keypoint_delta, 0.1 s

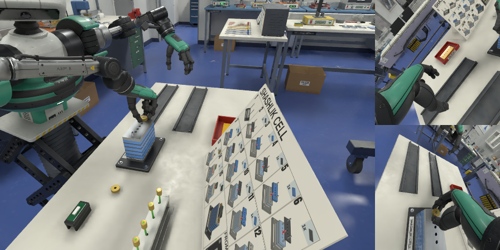R -146 377 631, 0 100 0, 67 0 74, 15, tips 14 32 124, 24 61 126, 5 63 125, -10 42 57, -22 41 52. L -39 314 912, -1 100 0, -84 0 55, 77, tips 15 -1 124, 24 -93 125, 7 -93 126, -10 -40 66, -22 -39 59. Base. Camera 496, 0 54 84, 100 0 0

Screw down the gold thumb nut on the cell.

R500500500506501517495501484t503516495i498491497m500492497r499501499l501500500 L500500500497500502505500497t500501500i500500500m500500500r500500499l500500500 B500500500
